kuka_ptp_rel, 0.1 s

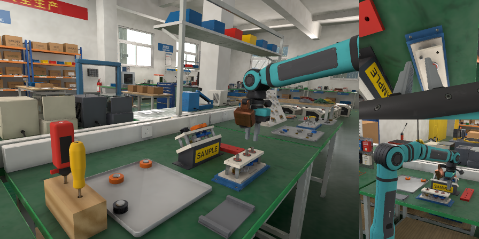R joints 38 1 104 0 76 -107, 532 -366 118, 0 0 -100, -93 36 0, 23. Camera 500 513 340, 36 -91 -19, -93 -37 4

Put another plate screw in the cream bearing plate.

PTP_REL {A1 0.19, A2 1.54, A3 -1.90, A4 -0.09, A5 0.35, A6 3.28}
